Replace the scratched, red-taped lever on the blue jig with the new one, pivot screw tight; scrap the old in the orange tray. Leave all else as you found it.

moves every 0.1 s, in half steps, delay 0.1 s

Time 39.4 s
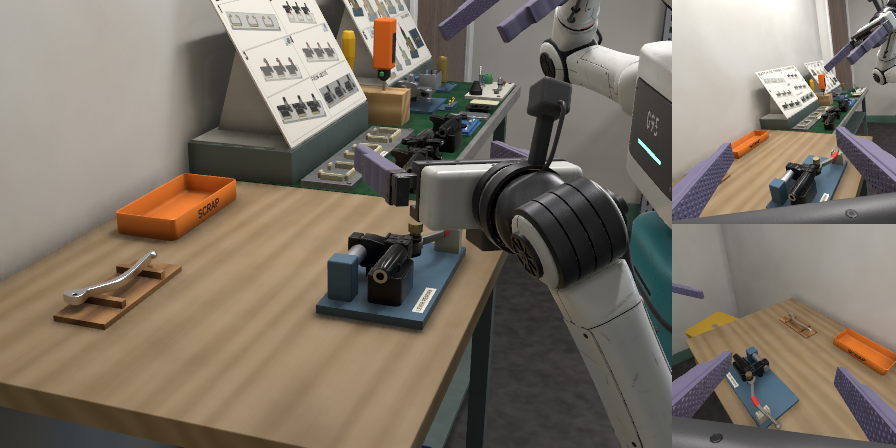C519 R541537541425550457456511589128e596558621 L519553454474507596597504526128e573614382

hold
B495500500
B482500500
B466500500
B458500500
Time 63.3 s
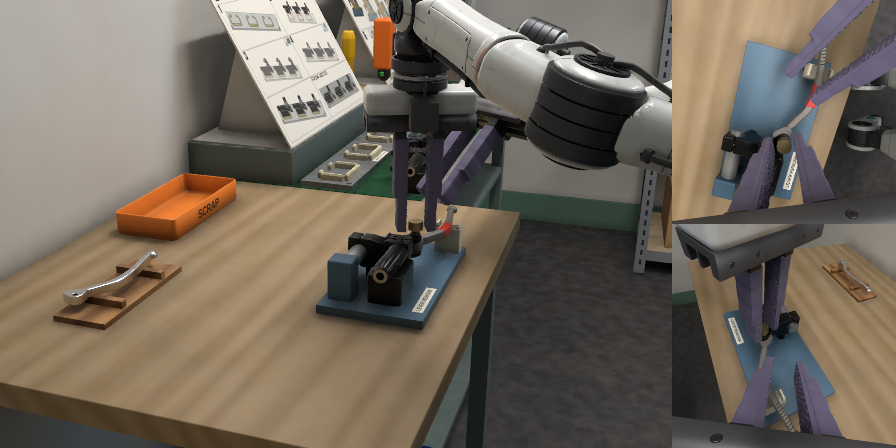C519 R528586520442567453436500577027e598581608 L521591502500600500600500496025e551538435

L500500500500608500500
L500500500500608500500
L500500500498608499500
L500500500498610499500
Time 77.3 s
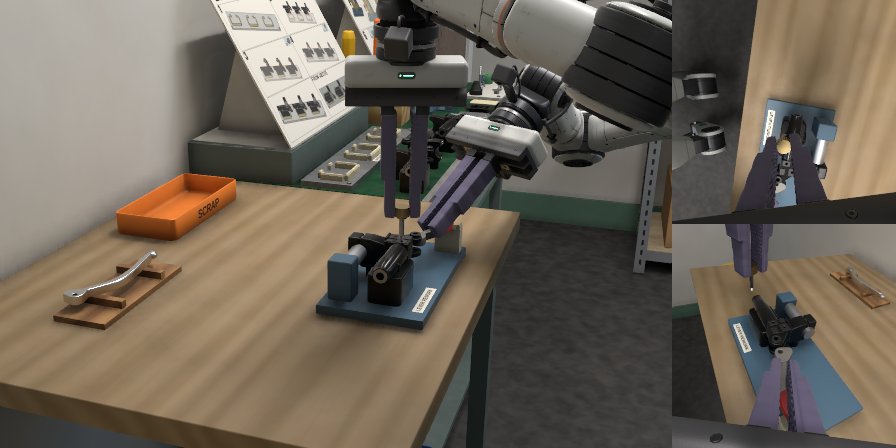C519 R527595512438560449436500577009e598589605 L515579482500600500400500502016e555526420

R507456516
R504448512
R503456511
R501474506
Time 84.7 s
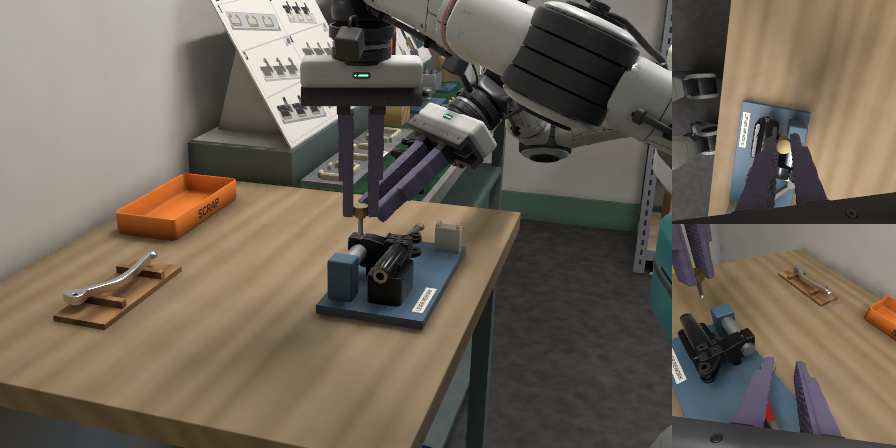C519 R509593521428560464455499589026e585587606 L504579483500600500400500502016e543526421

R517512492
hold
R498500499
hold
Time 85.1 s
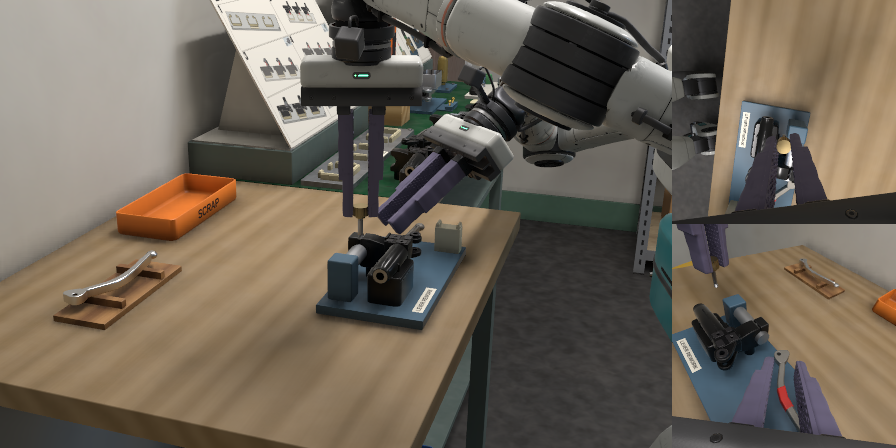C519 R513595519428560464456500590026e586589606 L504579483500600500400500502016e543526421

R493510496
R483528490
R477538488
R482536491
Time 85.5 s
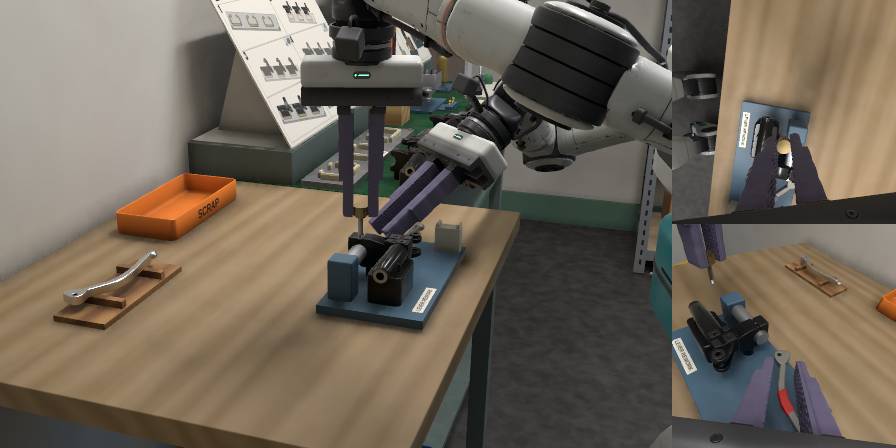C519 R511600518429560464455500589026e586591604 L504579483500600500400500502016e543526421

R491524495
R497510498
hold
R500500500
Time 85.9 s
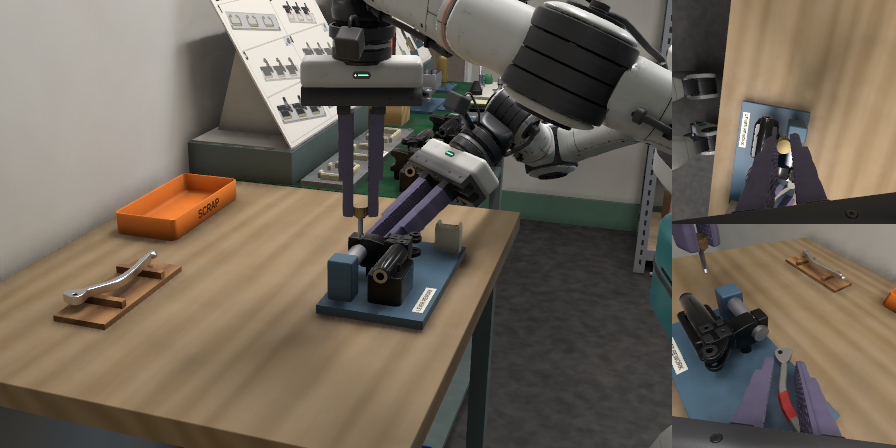C519 R509604517428560464455500589026e586594603 L504579483500600500400500502016e543526421

R500500500500500500474
hold
hold
hold
hold
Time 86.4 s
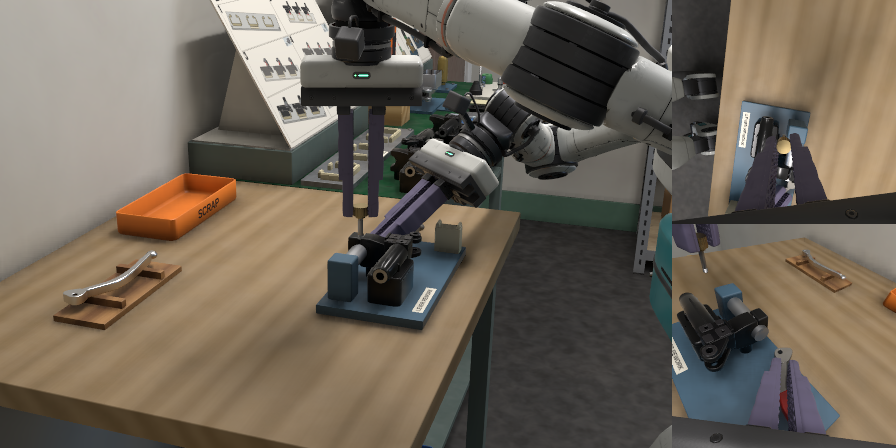C519 R508604517428560464455500589009e586594603 L504579483500600500400500502016e543526421

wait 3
R496474502
R490450505
R472452518
R451464531500498500500
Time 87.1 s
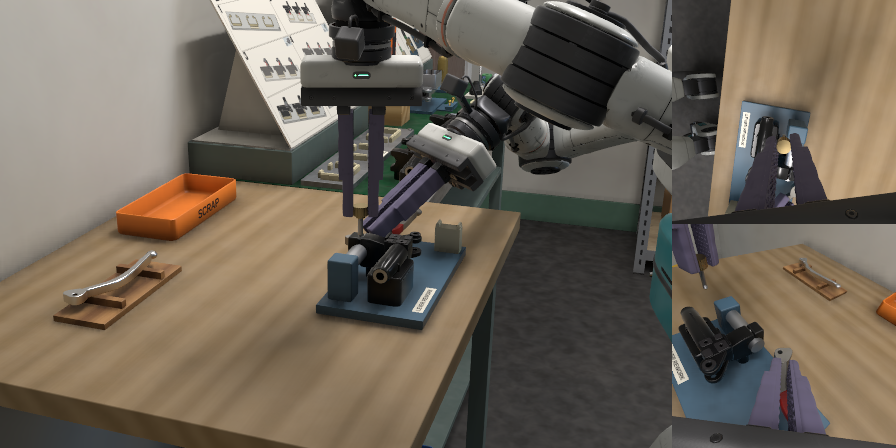C519 R507597518428560464455500589009e584592603 L504579483500600500400500502016e543526421

R429472543500496500500
R416476552500494500500
R412486556501494503500
R410498558501496503500
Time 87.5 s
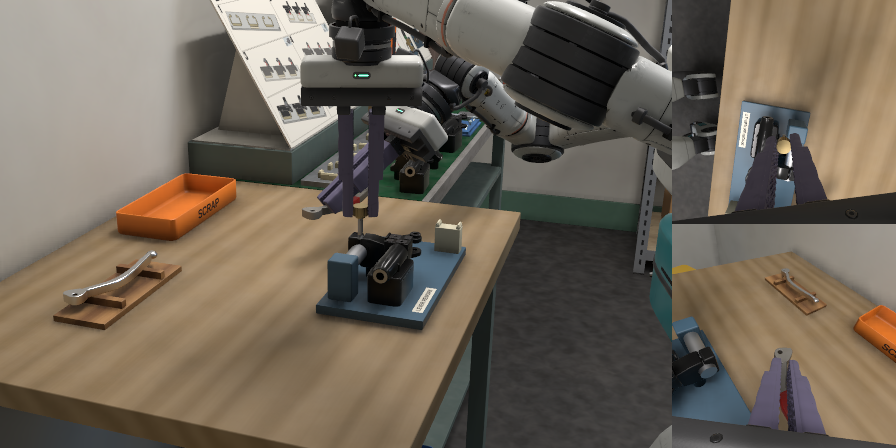C519 R490591528430560462452500588009e581586604 L504579483500600500400500502016e543526421

R410504558499496502500
R412506556500494500500
R409506557502494501500
R409506557502496501500
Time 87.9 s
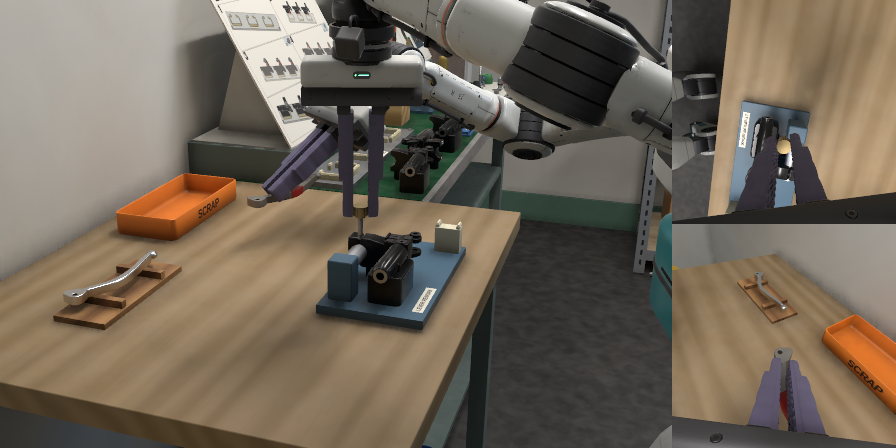C519 R471592540432560458448501585009e577584601 L504579483500600500400500502016e543526421

R410508558501496503500
R412508556501496503500
R420506549502496501500
R436504538
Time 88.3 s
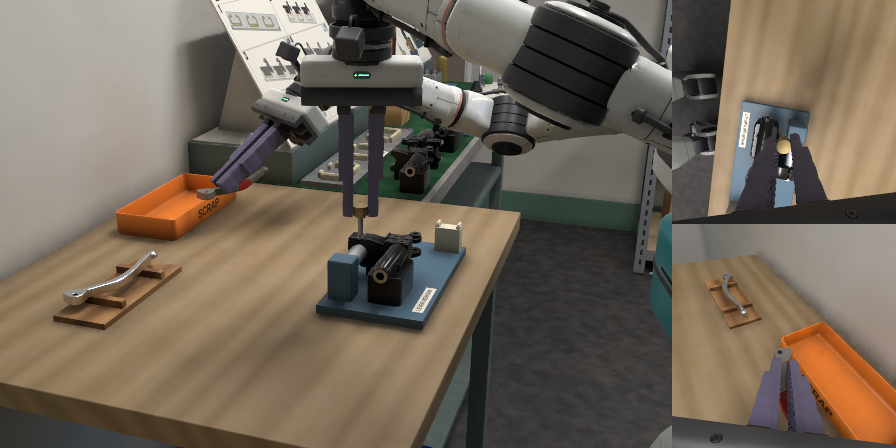C519 R451593553434560455444501583009e567580594 L504579483500600500400500502016e543526421

R463504522502500501500
hold
hold
hold
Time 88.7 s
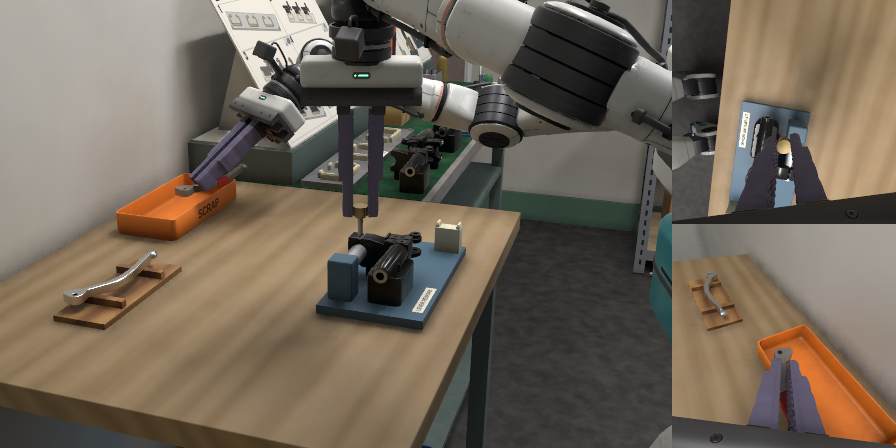C519 R444594557434560455443500582009e561575588 L504579483500600500400500502016e543526421

hold
hold
B504500500
B517500500
B531500500
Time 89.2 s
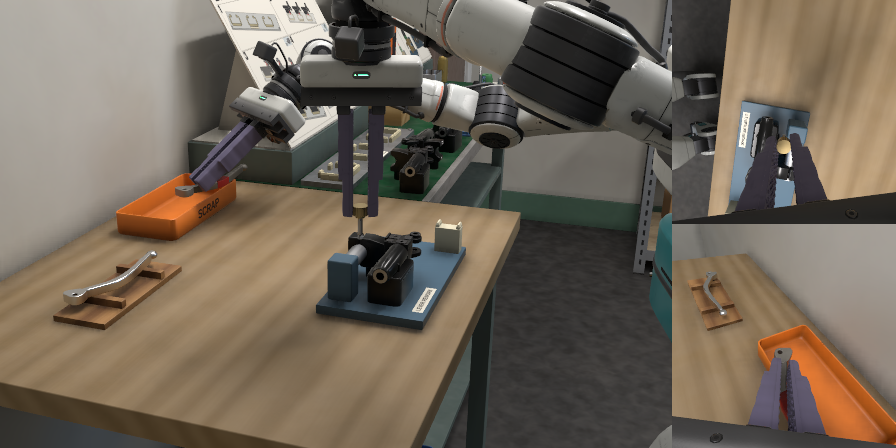C519 R444594557434560455443500582009e560576588 L503579483500600500400500502016e542526421

B538500500
B532500500
B518500500
hold
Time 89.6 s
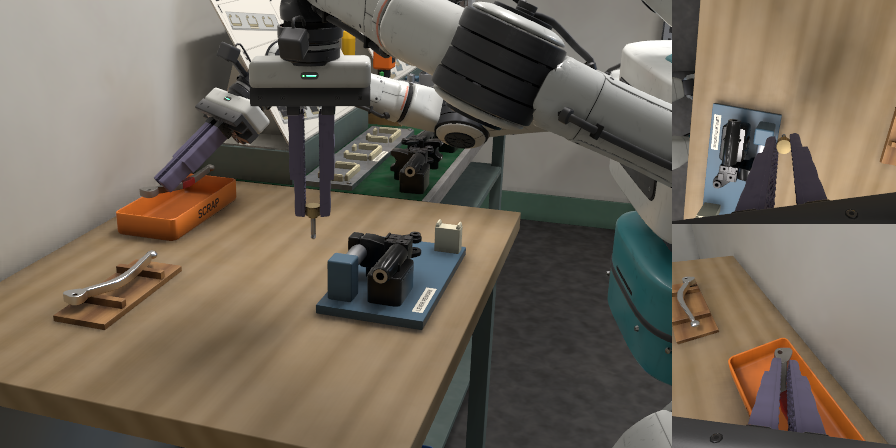C519 R429595558434560455443500582009e546576589 L488579484501600500400501502016e528526422

hold
hold
hold
hold
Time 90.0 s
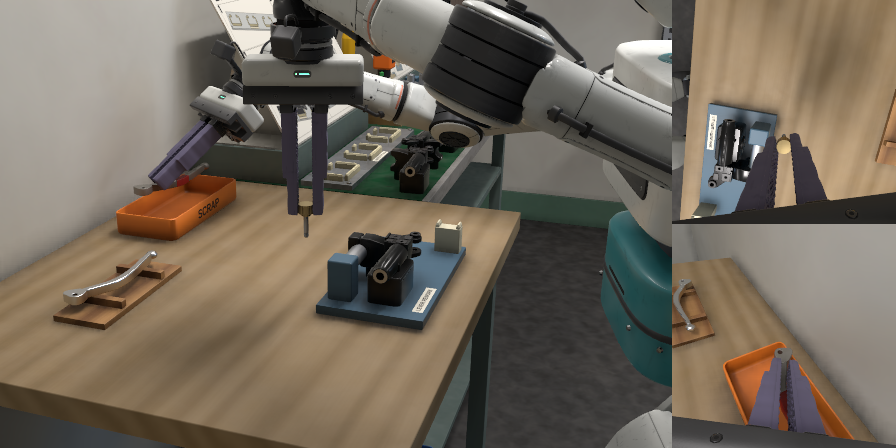C519 R429594558434560455443500582009e545576589 L488579484500600500400500502016e527526422

hold
R502528497
R501556494
R500558496
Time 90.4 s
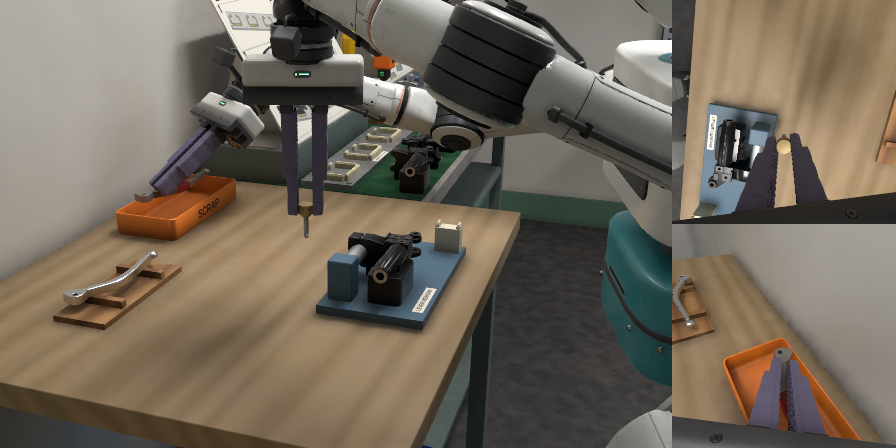C519 R429598557434560455443500582009e546577589 L488579484500600500400500502016e527526422

R501542498499500502511
R501522498
R500508500
hold
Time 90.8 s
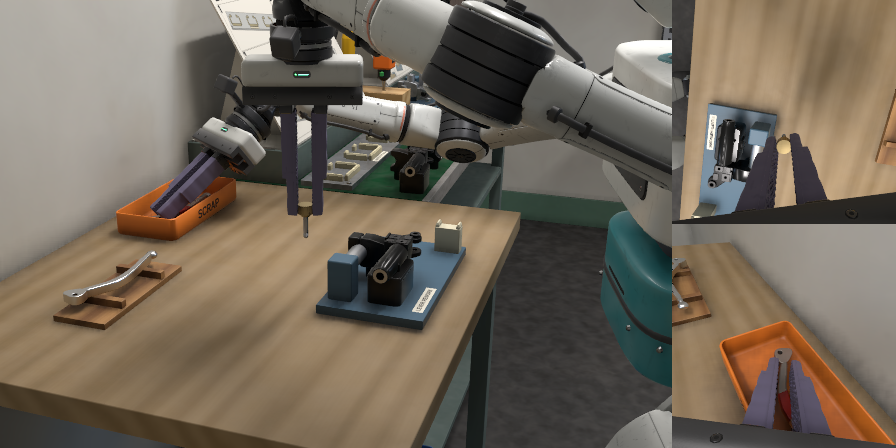C519 R429606557433559455443500582020e547582589 L488579484500600500400500502016e527526422

hold
hold
R500466500
R501434498
R501430484500498500500
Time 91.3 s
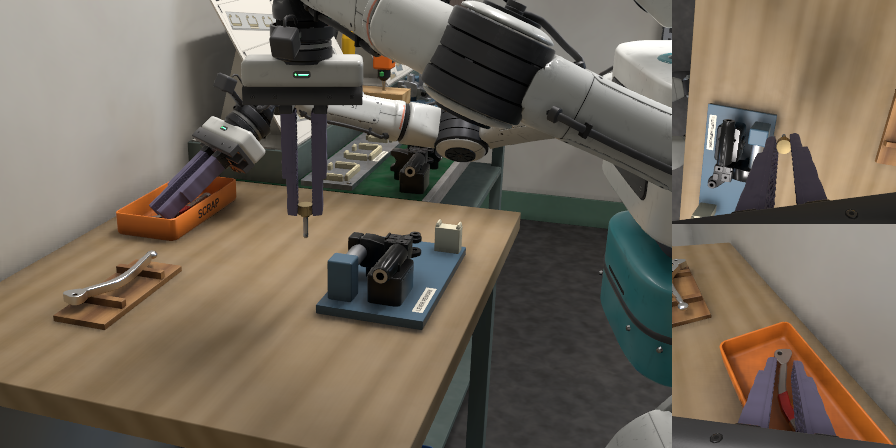C519 R429603557433559455443500582020e547581589 L488579484500600500400500502016e527526422

R499450464498498499507
R499472436498498499500
R500490416500496500500
R497498402502494501500
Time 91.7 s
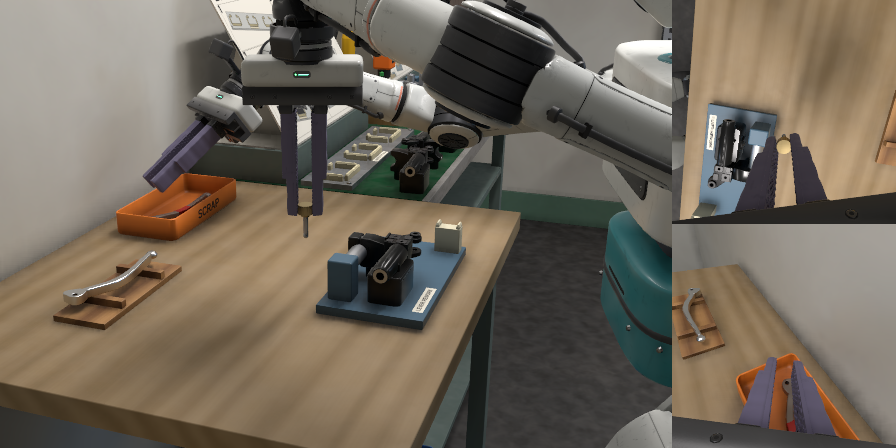C519 R429592549434559453442501582020e544576587 L488579484500600500400500502016e527526422

R497500395499496502500
R499500391499496502500
R500500394499494502500
R500498394
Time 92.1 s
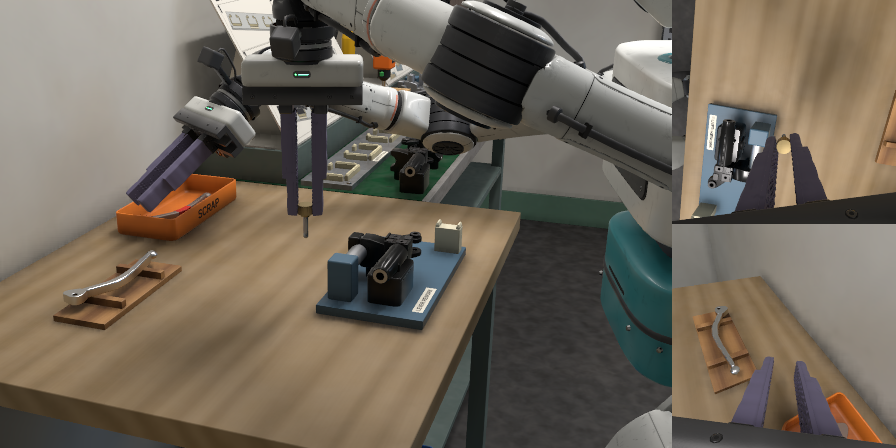C519 R428592526435559451439500580027e540576580 L488579484500600500400500502016e527526422

R498500393499496502500
R498498396499494502500e478498440
R499502403e485500441
R499510417499496502500
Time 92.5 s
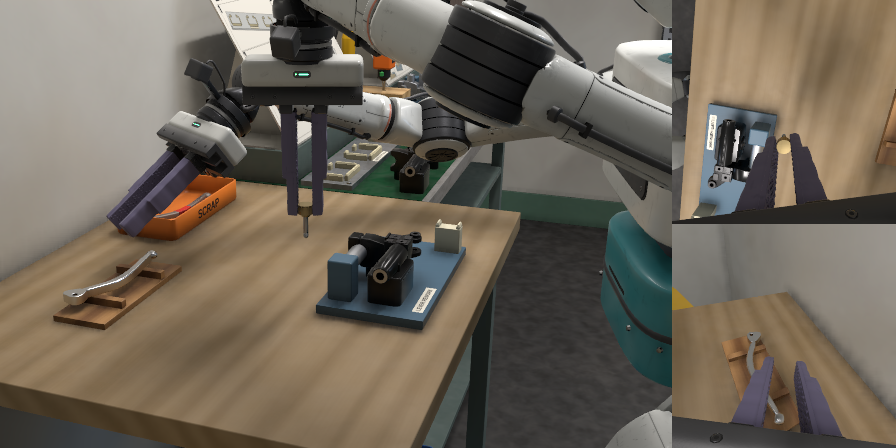C519 R428592503437558448436500577027e535576568 L488579484500600500400500502016e527526422

R499518436
R499516467
hold
hold
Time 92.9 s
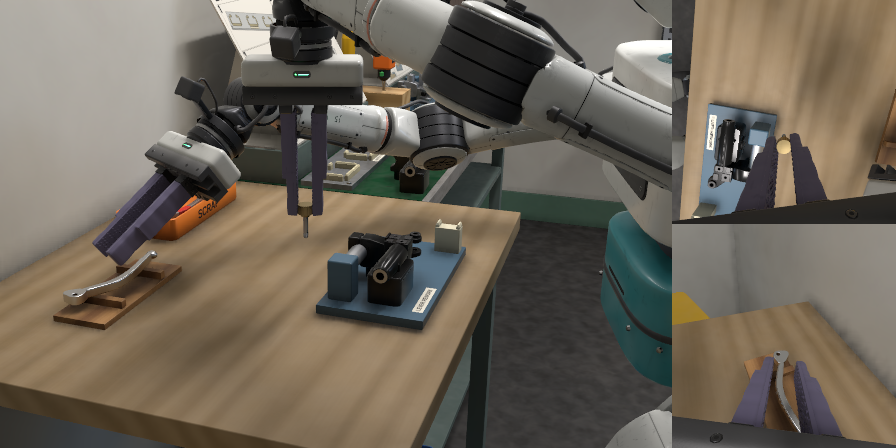C519 R428594489438557447435500576027e533576559 L488579484500600500400500502016e527526422

hold
R490518489
R482536480500502500500
R482538480
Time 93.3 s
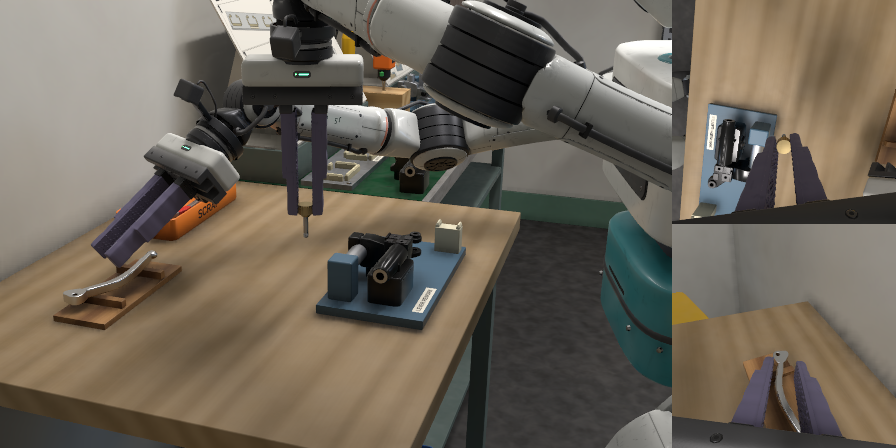C519 R427596488438557447435500576027e533576558 L488579484500600500400500502016e527526422

R487530490
R493518496
hold
R500500500
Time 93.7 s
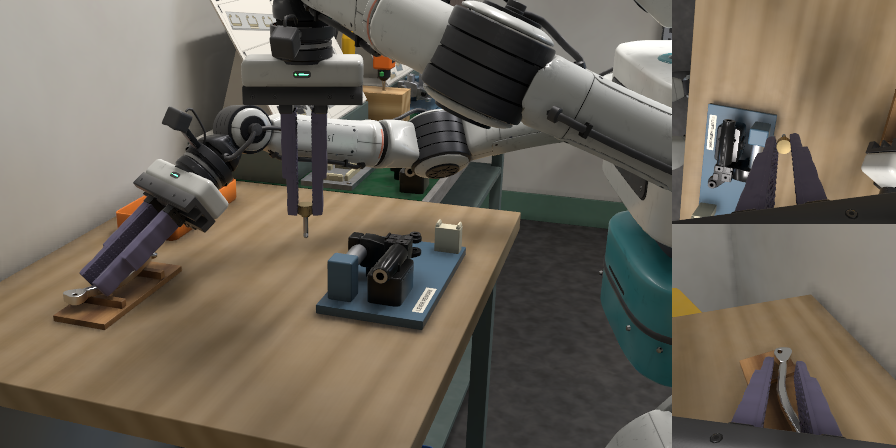C519 R424603485437557447436500577027e533577553 L488579484500600500400500502016e527526422

R501500503500500500474
hold
hold
hold
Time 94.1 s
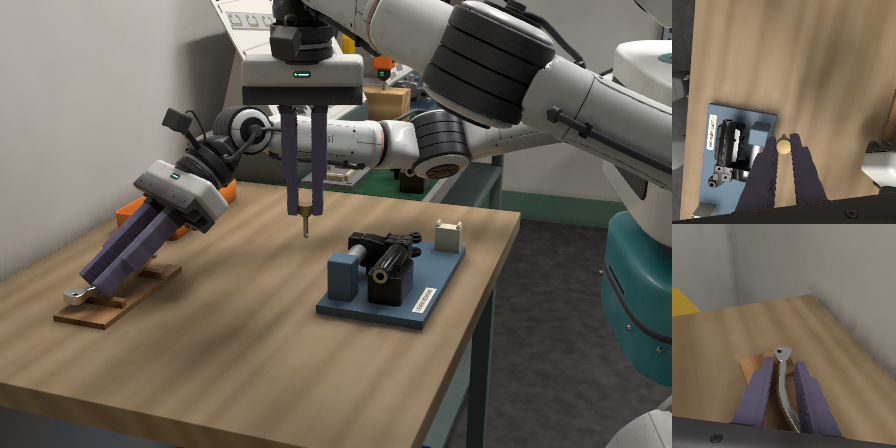C519 R424603485437557447436500577027e533578553 L488579484500600500400500502016e527526422

hold
hold
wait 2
R503470499
R508442502
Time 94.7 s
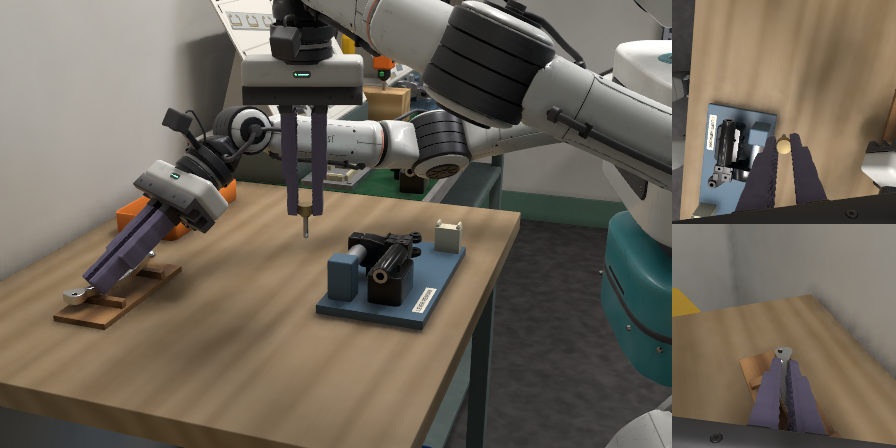C519 R424603485437557447436500577009e533578553 L488579484500600500400500502016e527526422

R526434511
R547442519
R565450528
R579458532498500499500
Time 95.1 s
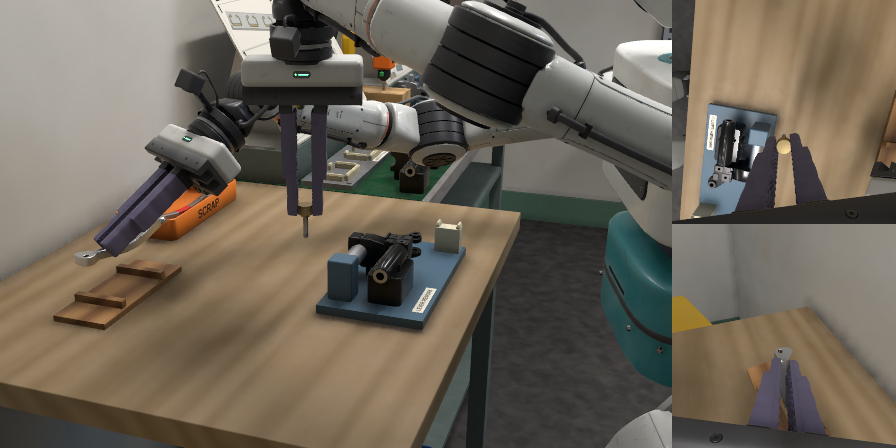C519 R430590487437557448436499577009e533575560 L488579484500600500400500502016e527526422

R590474537e529526574
R594490539
R595496540
R595498540
